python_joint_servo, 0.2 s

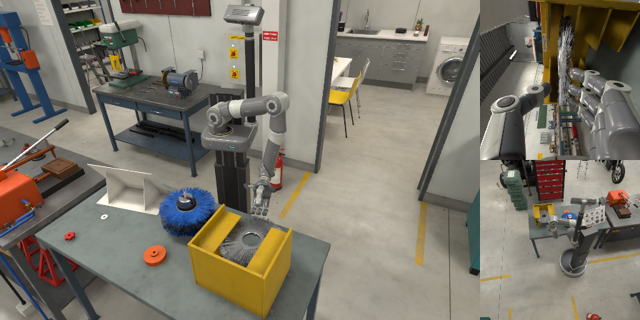R joints -72 64 -7 127 -146 100 -19, 483 314 192, 100 4 -8, -8 0 -100, 30, tips 0 -28 175, 30 26 178, 0 26 178, -30 26 178. Torso joints 963. Base. Camera 1552 553 1192, -80 -24 -55, -26 96 -4
arm.servo_j([-1.264, 1.110, -0.130, 2.209, -2.550, 1.754, -0.335])
arm.gripper.move(0.030)
arm.move_thumb(0.000, -0.028, 0.175)
arm.move_index(0.030, 0.026, 0.178)
arm.move_middle(0.000, 0.026, 0.178)
arm.move_ring(-0.030, 0.026, 0.178)
torso.move(0.963)
base.move(0.000, 0.000, 0.000)

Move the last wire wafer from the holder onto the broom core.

arm.servo_j([-1.273, 1.215, -0.165, 2.107, -2.540, 1.793, -0.340])
arm.gripper.move(0.031)
arm.move_index(0.030, 0.026, 0.177)
arm.move_middle(0.000, 0.025, 0.177)
